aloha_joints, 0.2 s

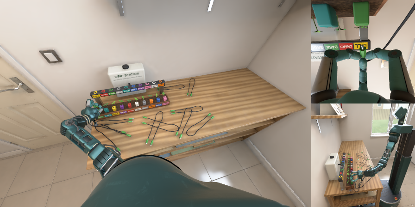R joints -44 37 68 -60 -89 1, 660 289 153, 98 3 -19, 8 85 53, 5, tips 0 -13 135, 13 7 136, -4 2 129. Torso joints 638. Base. Camera 105 -17 708, 62 -15 -77, -24 -97 0
[-0.761, 0.644, 1.187, -1.040, -1.552, 0.017, 0.03, 0.000, -0.013, 0.135, 0.013, 0.007, 0.136, -0.004, 0.002, 0.129, 0.638, 0.000, 0.000, 0.000]

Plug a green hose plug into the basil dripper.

[-0.756, 0.676, 1.129, -1.038, -1.554, 0.025, 0.00, 0.000, -0.004, 0.130, 0.000, 0.000, 0.126, -0.004, 0.002, 0.130, 0.638, 0.000, 0.000, 0.000]
